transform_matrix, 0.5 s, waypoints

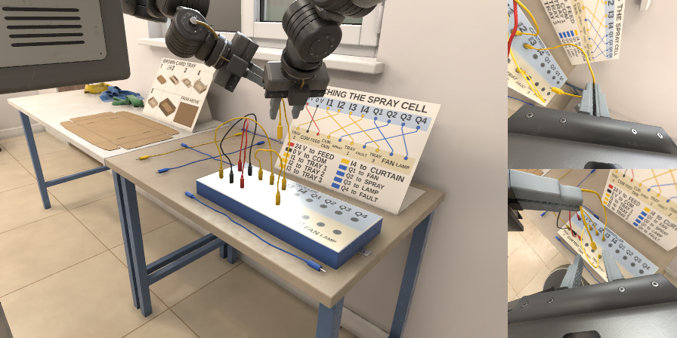R 468 -149 1026, 36 51 -78, 82 -58 0, 36. L 511 -76 1068, 72 -48 -49, 35 -36 87, 2. Base. Camera -83 -600 1208, 66 64 -40, 70 -71 1
right matrix: 0.451 0.817 0.360 0.468 0.637 -0.577 0.511 -0.149 0.625 -0.001 -0.781 1.026; gripper: 0.036
left matrix: 0.594 0.351 0.724 0.511 0.799 -0.357 -0.483 -0.076 0.088 0.866 -0.493 1.068; gripper: 0.002
base: 0.000 0.000 0.000

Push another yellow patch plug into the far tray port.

right matrix: 0.477 0.818 0.323 0.493 0.681 -0.576 0.452 -0.118 0.555 0.004 -0.832 0.980
left matrix: 0.594 0.352 0.723 0.511 0.799 -0.356 -0.484 -0.075 0.087 0.866 -0.493 1.068; gripper: 0.000
